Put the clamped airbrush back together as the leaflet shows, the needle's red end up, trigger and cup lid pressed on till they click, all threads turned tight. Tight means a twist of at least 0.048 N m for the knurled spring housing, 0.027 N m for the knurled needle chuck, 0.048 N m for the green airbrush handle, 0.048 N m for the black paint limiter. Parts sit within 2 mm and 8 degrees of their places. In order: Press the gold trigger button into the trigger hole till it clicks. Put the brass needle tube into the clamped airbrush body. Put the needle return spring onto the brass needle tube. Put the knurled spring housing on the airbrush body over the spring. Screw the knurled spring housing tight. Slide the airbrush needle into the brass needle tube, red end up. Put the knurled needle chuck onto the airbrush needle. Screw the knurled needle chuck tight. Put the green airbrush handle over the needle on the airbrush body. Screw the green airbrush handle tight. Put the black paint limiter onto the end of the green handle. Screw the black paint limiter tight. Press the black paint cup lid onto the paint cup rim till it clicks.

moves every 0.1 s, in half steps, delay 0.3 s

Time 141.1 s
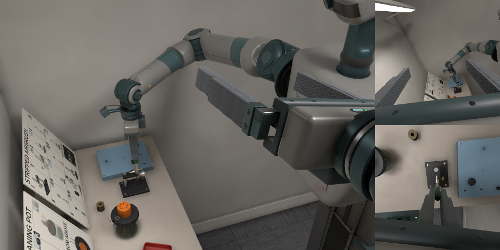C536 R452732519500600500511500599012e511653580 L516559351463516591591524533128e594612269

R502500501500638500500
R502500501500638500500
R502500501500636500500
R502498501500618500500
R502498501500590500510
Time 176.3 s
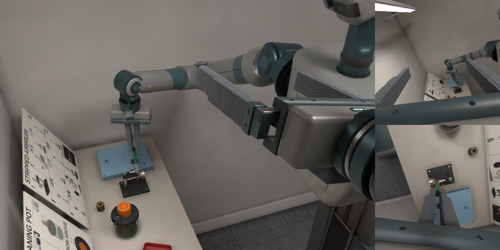C536 R452725519500600500404500527011e517681569 L516559351463516591591524533128e594612269

R500500500500650500500e499524479
R500500500499650502500e498508490
R500500500499650502500e500504496
R500500500499648502500e498500499
R500500500499648502500e498500499
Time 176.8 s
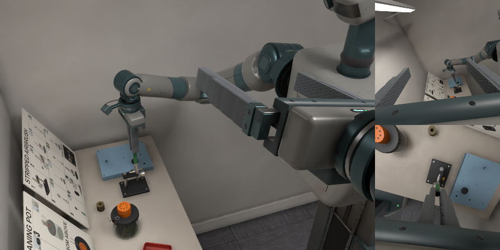C536 R452725519500600500474500597011e518689563 L516559351463516591591524533128e594612269

R500500500499648502500e498500499
R499500502499650502500e498500499
R499498502499650502500e498500499
R499498502499650502500e498500499
R499498502499644502500e497498501
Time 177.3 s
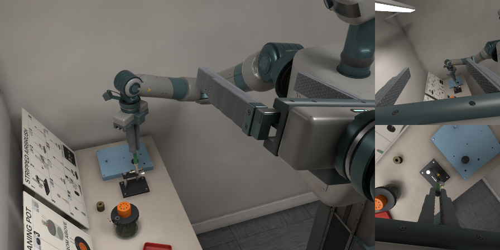C536 R452725519500600501570500571011e518689563 L516559351463516591591524533128e594612269

R501498503499626502500e497488510
R501498503499596502510e496472521
R502498501500540500507e492446538
R500498500500484500500e488416555
R502498501500430500500e482384567
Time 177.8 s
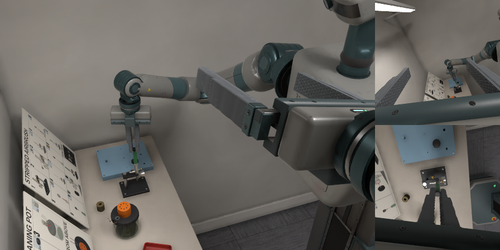C536 R452725519500600500599500486013e518688564 L516559351463516591591524533128e594612269

R504498502498392499500e485390557
R504498502498368499500
R504498502498358499500
R502498501500356500500
R502498501500356500500
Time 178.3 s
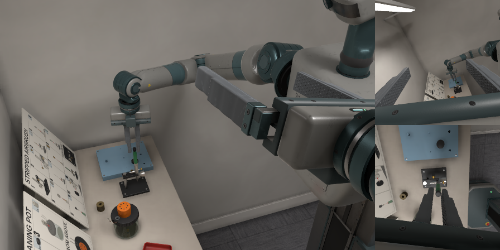C536 R452725519500600501596500528018e515669575 L516559351463516591591524533128e594612269

R503498499500354500500
R502498501500354500500
R502498501500354500500
R502498501500356500500
R503498499500356500500
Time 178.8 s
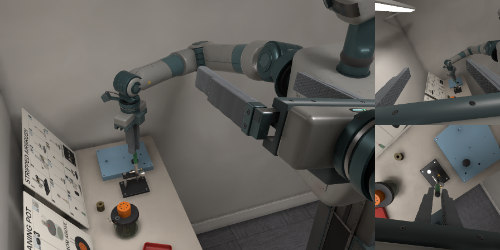C536 R452725519500600501527499596018e513661578 L516559351463516591591524533128e594612269

R502498501500356500500
R502498501500354500500
R502498501500354500500
R503498499500354500500
R503498499500356500500
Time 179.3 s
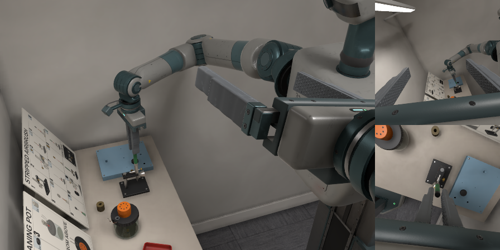C536 R452725519499600501433499574018e513656579 L516559351463516591591524533128e594612269

R502498501500356500500
R502498501501356498500
R502498501500354500500
R502498501500354500500
R504500502502354501500
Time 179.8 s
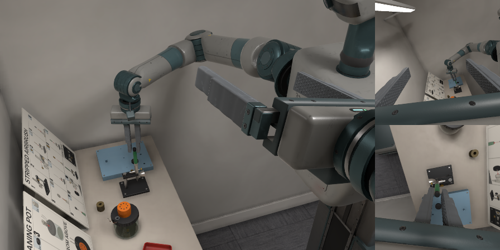C536 R452725519500600500402500482018e512653580 L516559351463516591591524533128e594612269

R502498501502358501500
R502498501502378501500
R502498501500408500482
R503498499500462500500
R503498499500516500500
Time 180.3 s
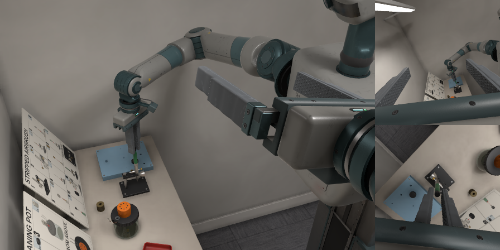C536 R452725519499600500461500408018e511651580 L516559351463516591591524533128e594612269

R503498499500570500500
R503498499500608500500
R503498499498630499500
R503498499498640499500e502518496
R503498499497644501500
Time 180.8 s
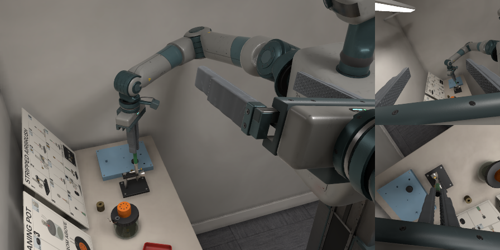C536 R452725519499600501450500413010e511651580 L516559352463516591591524533128e594612269

R503498499499646502500
R503498499499646502500
R501498498498644499500
R501498498497644501500
R501498498497644501500
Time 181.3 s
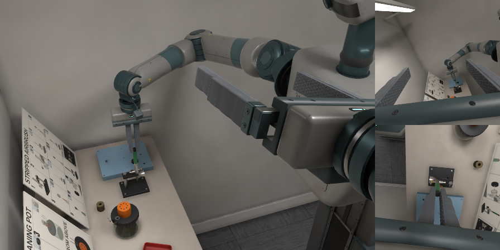C536 R452725520499600501400500494010e512654580 L516559352463516591591524533128e594612269

R501498498499646502500
R501498498499646502500e504526493
R500498500499646502500
R500498500499646502500
R500498500499646502500
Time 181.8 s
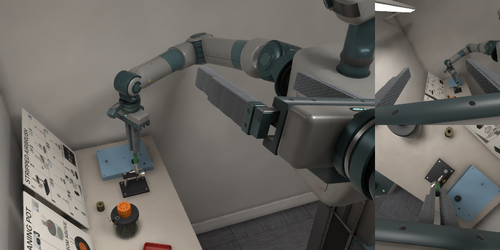C536 R452725519500600501442499582010e513657579 L516559352463516591591524533128e594612269

R500498500499646502500
R500498500499644502500
R500498500499644502500
R500498500499644502500
R500498500499646502500e505540485
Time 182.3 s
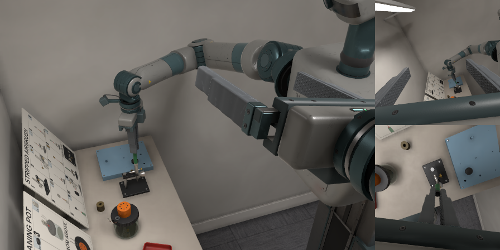C536 R452725519500600501539500592010e514662578 L516559351463516591591524533128e594612269

R500498500499646502500
R500498500499642502500
R502498501500622500500
R502498501500598500500
R502498501500562500500
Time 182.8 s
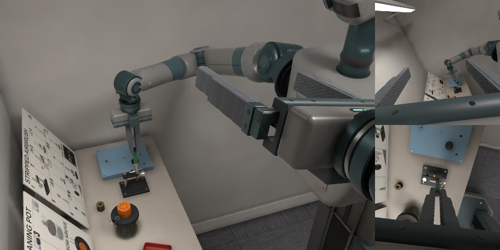C536 R452725519500600500599500517010e515669575 L516559351463516591591524533128e594612269

hold
hold
R502498501499504502500
hold
hold
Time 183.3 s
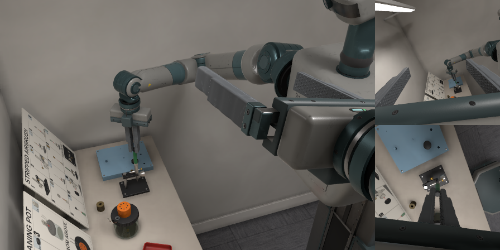C536 R452725519500600500596500473010e515672574 L516559351463516591591524533128e594612269

hold
R502498501500478500510
R502498501500452500507
R502498501500414500500
R502498501502386501500
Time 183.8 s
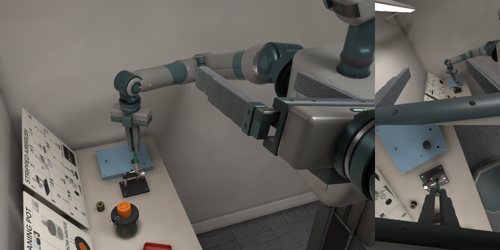C536 R452725519500600500597500474010e516672574 L516559351463516591591524533128e594612269

R502498501502368501500
R502498501500360500500
R502498501500356500500
R502498501500356500500
R502498501500356500500
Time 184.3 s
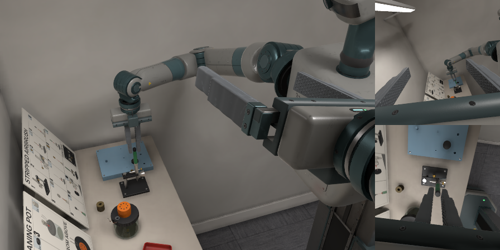C536 R452725519500600501588500547017e514666576 L516559351463516591591524533128e594612269

R502498501500356500500
R502498501500354500500
R502500501500354500500
R502498501500354500500
R502498501500356500500
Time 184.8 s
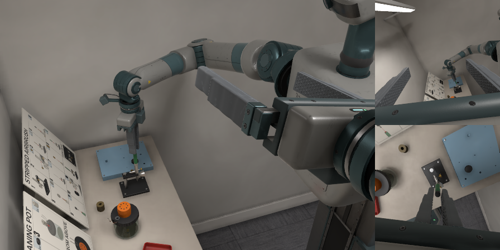C536 R452725519500600501507499600017e513659578 L516559351463516591591524533128e594612269

R502498501500356500500
R503498499500354500500
R503498499500354500500
R502498501500354500500
R502498501500356500500
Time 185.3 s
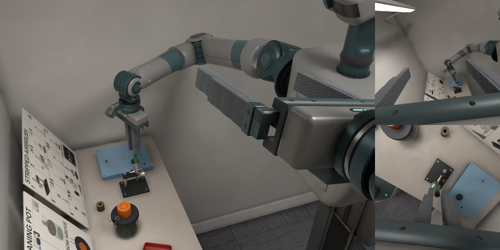C536 R452725519500600501419499559017e512655579 L516559351463516591591524533128e594612269

R502498501500356500500
R502498501500356500500
R502500501500354500500
R502498501502354501500
R502498501502358501500
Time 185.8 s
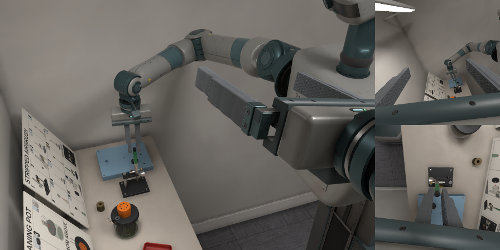C536 R452725519499600500407500463017e512652580 L516559351463516591591524533128e594612269

R503498499502378501500
R503498499501406498482
R503498499500460500500
R502498501500516500500
R502498501500572500500
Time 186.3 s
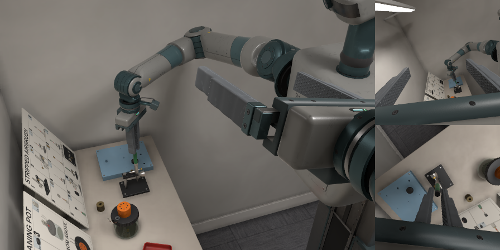C536 R452725519499600500473500404011e511650580 L516559351463516591591524533128e594612269

R502498501500610500500
R503498499500632500500
R503498499499640502500
R503498499499642502500e503520495
R502498501497644501500
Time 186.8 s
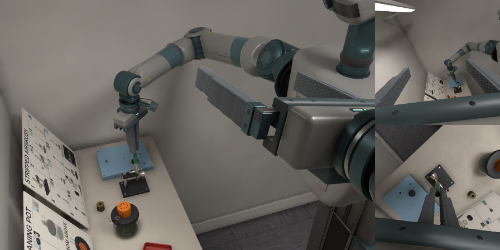C536 R452725519500600501435500424010e511651580 L516559351463516591591524533128e594612269

R503498499497644501500
R501498498497646501500
R501498498500646500500
R501498498498646499500
R500498500497646501500
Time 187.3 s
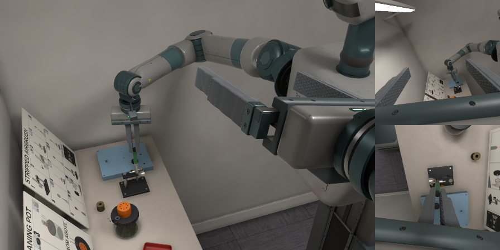C536 R452725519500600500401500514010e512654580 L516559352463516591591524533128e594612269

R500498500499644502500
R500498500499644502500
R500498500499644502500
R500498500499646502500
R500498500499646502500
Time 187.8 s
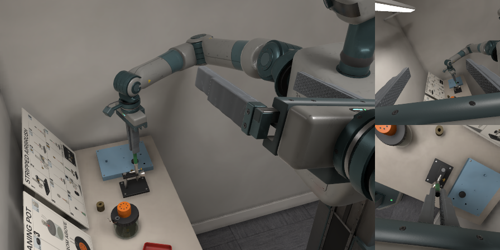C536 R452725519500600500460500591010e513658579 L516559351463516591591524533128e594612269

R500498500499646502500e505534489
R500498500499646502500
R500498500499646502500
R500498500500646500500
R500498500500644500500
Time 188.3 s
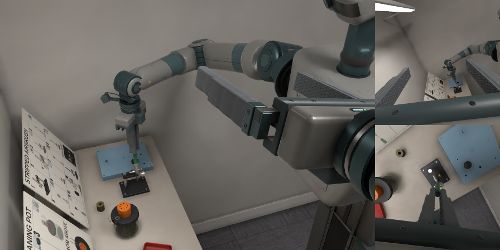C536 R452725519500600500556500583010e514663577 L516559351463516591591524533128e594612269

R500498500499640502500
R502498501499622502500
R502498501499594502510
R502498501500540500507
R502498501500484500500
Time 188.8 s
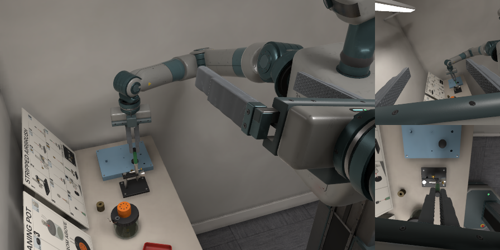C536 R452725519500600500600500499010e515669575 L516559351463516591591524533128e594612269

R502498501502430501500
R502498501502392501500
R502498501500370500500
R502498501500360500500
R502498501500356500500
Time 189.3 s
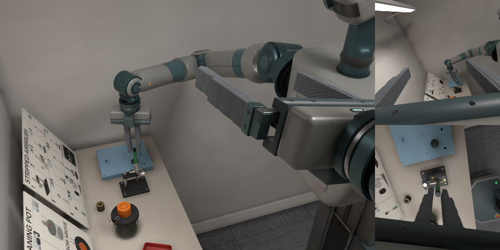C536 R452725519500600501599500510017e515668575 L516559351463516591591524533128e594612269

R502498501500354500500
R502498501500354500500
R502498501500354500500
R502498501500356500500
R503498499500356500500
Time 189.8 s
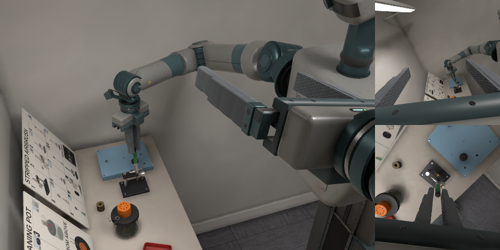C536 R452725519500600500545500589017e514661578 L516559351463516591591524533128e594612269

R502498501500356500500
R502498501500354500500
R502498501500354500500
R504500500500354500500
R503498499500356500500
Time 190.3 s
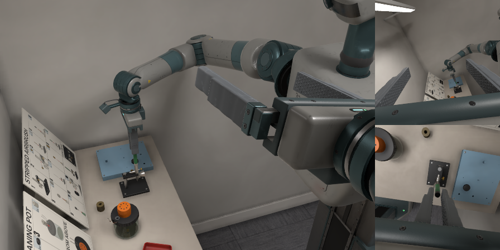C536 R452725519500600500449500586017e512657579 L516559351463516591591524533128e594612269

R502498501500356500500
R502498501500356500500
R502498501500354500500
R502498501500354500500
R502498501500354500500
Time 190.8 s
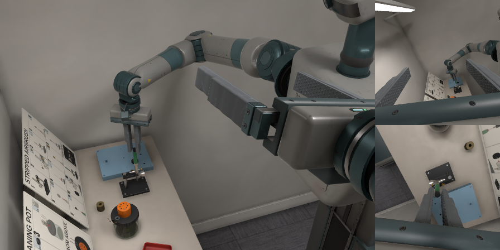C536 R452725519500600500400500502017e512653580 L516559351463516591591524533128e594612269

R502498501502356501500
R502498501502360501500
R503498499500378500500
R503498499500402500500
R502498501500438500500
